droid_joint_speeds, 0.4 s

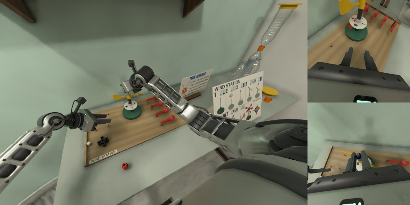R joints 40 18 -31 97 -156 74 16, 606 -109 216, 72 25 -65, 33 -94 0, 16. L joints 42 31 -50 88 -104 53 -35, 524 42 121, 29 -71 -64, -93 -38 0, 35. Torso joints 469. Base. Head -26 43. Camera 115 -36 547, 66 -32 -68, -43 -90 0

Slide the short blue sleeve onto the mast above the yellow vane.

[-0.08, 0.01, -0.03, -0.05, -0.04, -0.13, 0.00, 1.00, 0.00, 0.00, 0.00, 0.00, 0.00, 0.00, 0.00, 0.68, 0.000, 0.000, 0.000, 0.000, 0.00, 0.00]
